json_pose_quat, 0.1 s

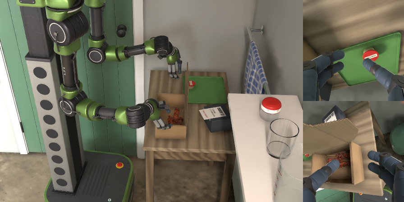R 470 -185 187, 52 45 -72, 10 -87 -48, 50, tips 0 -34 146, 12 33 147, -12 33 147. L 470 273 115, 27 -1 -96, 30 95 8, 32, tips 0 25 145, 12 -24 147, -12 -24 147. Base. Camera 608 -1560 1357, -12 78 -61, 99 15 0
{"right": {"position": [0.470, -0.185, 0.187], "rotation": [0.250, -0.928, 0.023, -0.275], "gripper": 0.050, "thumb": [0.000, -0.034, 0.146], "index": [0.012, 0.033, 0.147], "middle": [-0.012, 0.033, 0.147]}, "left": {"position": [0.470, 0.273, 0.115], "rotation": [0.135, 0.157, 0.978, 0.017], "gripper": 0.032, "thumb": [0.000, 0.025, 0.145], "index": [0.012, -0.024, 0.147], "middle": [-0.012, -0.024, 0.147]}, "base": [0.000, 0.000, 0.000]}

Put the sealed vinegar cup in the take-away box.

{"right": {"index": [0.012, 0.033, 0.146], "middle": [-0.012, 0.033, 0.146]}, "left": {"position": [0.500, 0.297, 0.100], "rotation": [0.143, 0.049, 0.989, 0.013]}}
